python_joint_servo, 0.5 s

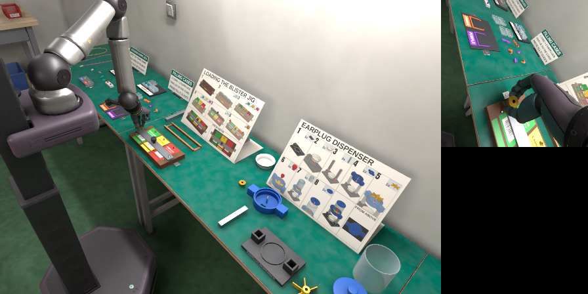R joints -27 68 -9 120 -25 -47 8, 398 171 856, -2 0 -100, 75 67 -1, 20, tips 14 29 124, 24 64 125, 5 64 125, -10 43 56, -22 42 51. Torso joints 863. Base. Camera -114 -955 1683, 54 57 -62, 76 -65 5
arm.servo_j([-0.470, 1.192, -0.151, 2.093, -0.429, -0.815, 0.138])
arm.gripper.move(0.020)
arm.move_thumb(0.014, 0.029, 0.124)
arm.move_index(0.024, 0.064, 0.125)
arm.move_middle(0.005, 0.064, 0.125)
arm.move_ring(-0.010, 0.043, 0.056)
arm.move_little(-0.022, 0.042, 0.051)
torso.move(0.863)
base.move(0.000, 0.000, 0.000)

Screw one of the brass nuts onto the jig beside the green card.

arm.servo_j([-1.148, 1.265, -0.417, 2.039, 0.775, -0.343, 0.647])
arm.gripper.move(0.005)
arm.move_thumb(0.019, 0.050, 0.117)
arm.move_index(0.022, 0.053, 0.122)
arm.move_middle(0.006, 0.056, 0.122)
arm.move_little(-0.021, 0.042, 0.051)
torso.move(0.862)
